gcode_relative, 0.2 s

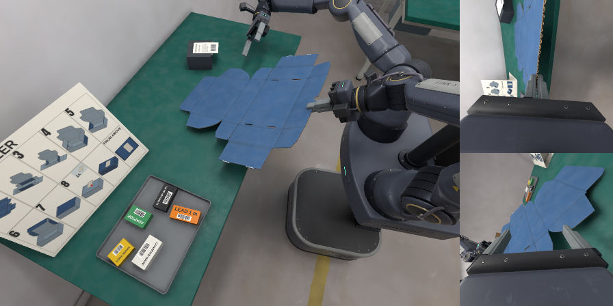R 594 -349 150, 14 94 -31, 42 -34 -84, 110. L 358 -25 191, 75 -22 -63, -61 17 -78, 3. Base. Camera 504 473 711, 11 -49 -87, -98 -20 -1

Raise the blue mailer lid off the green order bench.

T1 G91 G1 X10.2 Y-5.7 Z-17.4 A8.2 B8.8 C-4.0 S110.0
T2 G91 G1 X-0.6 Y-0.2 Z0.6 A0.0 B0.0 C0.0 S0.0
